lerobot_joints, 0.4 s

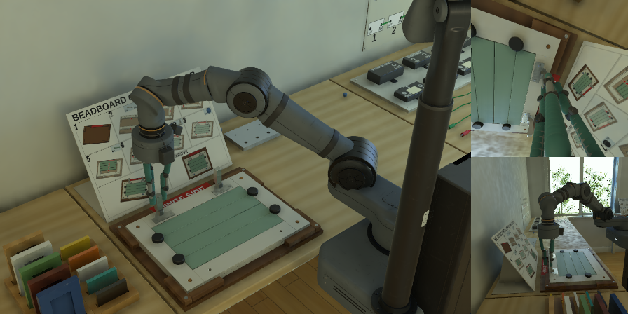R joints -2 -36 50 58 -24 83 -135, 596 307 865, 3 2 -100, 51 86 3, 21. Torso joints 665. Base. Camera -550 945 1906, 64 -50 -58, -62 -79 0
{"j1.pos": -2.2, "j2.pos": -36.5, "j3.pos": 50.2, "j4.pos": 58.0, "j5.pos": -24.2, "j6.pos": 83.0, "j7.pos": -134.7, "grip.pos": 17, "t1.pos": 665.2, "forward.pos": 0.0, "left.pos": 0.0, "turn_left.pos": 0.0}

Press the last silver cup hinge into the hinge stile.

{"j1.pos": -2.5, "j2.pos": -36.2, "j3.pos": 52.6, "j4.pos": 57.8, "j5.pos": -23.6, "j6.pos": 81.2, "j7.pos": -134.4, "grip.pos": 10, "t1.pos": 664.3, "forward.pos": 0.0, "left.pos": 0.0, "turn_left.pos": 0.0}
